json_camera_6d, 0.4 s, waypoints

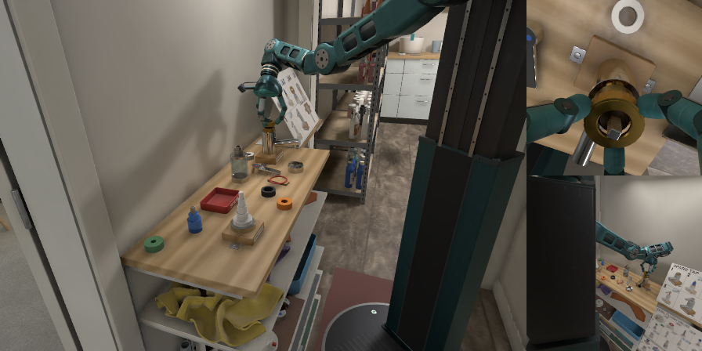R 20 -196 1189, 3 90 43, 44 -40 81, 42, tips 0 -29 152, 26 15 152, -26 15 152. Base. Camera 1381, -3 -90 -43
{"arm": {"position": [0.020, -0.196, 1.189], "rotation": [-0.898, -0.168, 0.406, 0.439, -0.398, 0.806], "gripper": 0.042, "thumb": [0.000, -0.029, 0.152], "index": [0.026, 0.015, 0.152], "middle": [-0.026, 0.015, 0.152]}, "base": [0.000, 0.000, 0.000]}

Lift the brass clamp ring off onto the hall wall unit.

{"arm": {"position": [0.019, -0.217, 1.179], "rotation": [-0.608, -0.327, 0.723, 0.793, -0.284, 0.539], "gripper": 0.028, "thumb": [0.000, -0.010, 0.143], "index": [0.000, -0.001, 0.138], "middle": [0.001, -0.001, 0.138]}, "base": [0.000, 0.000, 0.000]}
